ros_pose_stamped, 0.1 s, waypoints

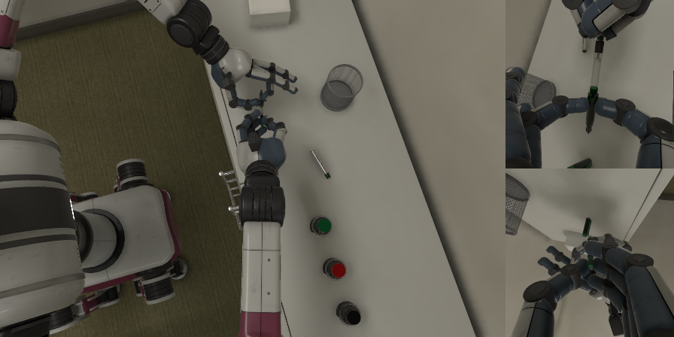R 594 92 137, 24 78 -58, -96 9 -28, 0, tips 0 -8 145, 23 4 145, 0 9 147, -23 4 145. L 617 155 89, 49 -63 -60, -83 -13 -54, 4, tips 0 14 129, 23 -78 145, 0 -8 130, -23 -79 145. Camera 505 -141 918, 5 18 -98, 96 -27 0
right_pose: {position: {x: 0.5936, y: 0.0923, z: 0.1374}, orientation: {x: -0.644, y: 0.612, z: 0.204, w: 0.411}}
right_gripper: {position: 0.0000}
right_thumb: {thumb_x: 0.0000, thumb_y: -0.0082, thumb_z: 0.1447}
right_index: {index_x: 0.0230, index_y: 0.0036, index_z: 0.1453}
right_middle: {middle_x: 0.0000, middle_y: 0.0091, middle_z: 0.1470}
right_ring: {ring_x: -0.0230, ring_y: 0.0036, ring_z: 0.1453}
left_pose: {position: {x: 0.6172, y: 0.1547, z: 0.0887}, orientation: {x: 0.605, y: -0.659, z: 0.446, w: 0.037}}
left_gripper: {position: 0.0040}
left_thumb: {thumb_x: 0.0000, thumb_y: 0.0140, thumb_z: 0.1285}
left_index: {index_x: 0.0230, index_y: -0.0779, index_z: 0.1451}
left_middle: {middle_x: 0.0000, middle_y: -0.0077, middle_z: 0.1302}
left_ring: {ring_x: -0.0230, ring_y: -0.0786, ring_z: 0.1449}

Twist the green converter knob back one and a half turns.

right_pose: {position: {x: 0.5932, y: 0.0928, z: 0.1380}, orientation: {x: -0.643, y: 0.613, z: 0.204, w: 0.411}}
right_thumb: {thumb_x: 0.0000, thumb_y: -0.0062, thumb_z: 0.1437}
right_index: {index_x: 0.0230, index_y: 0.0046, index_z: 0.1452}
right_middle: {middle_x: 0.0000, middle_y: 0.0020, middle_z: 0.1449}
right_ring: {ring_x: -0.0230, ring_y: 0.0046, ring_z: 0.1453}
left_pose: {position: {x: 0.6165, y: 0.1547, z: 0.0886}, orientation: {x: 0.607, y: -0.660, z: 0.440, w: 0.038}}
left_gripper: {position: 0.0000}
left_thumb: {thumb_x: 0.0000, thumb_y: 0.0105, thumb_z: 0.1264}
left_index: {index_x: 0.0230, index_y: -0.0780, index_z: 0.1454}
left_middle: {middle_x: 0.0000, middle_y: -0.0025, middle_z: 0.1275}
left_ring: {ring_x: -0.0230, ring_y: -0.0785, ring_z: 0.1450}
